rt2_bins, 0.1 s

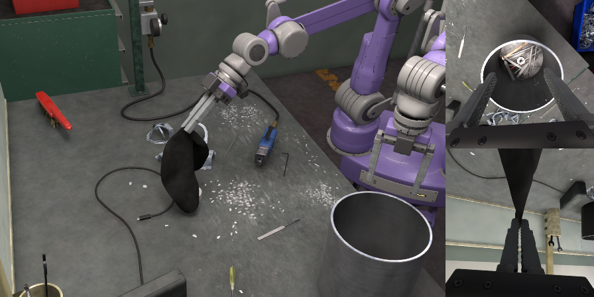R 431 -502 256, 63 -38 -68, 51 86 0, 4. L 445 -16 278, 0 0 -100, 0 100 0, 80. Camera 1329 -15 940, -74 -32 -59, -42 91 3

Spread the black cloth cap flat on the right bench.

0 137 123 127 128 128 143 255 128 128 128 128 128 128 0
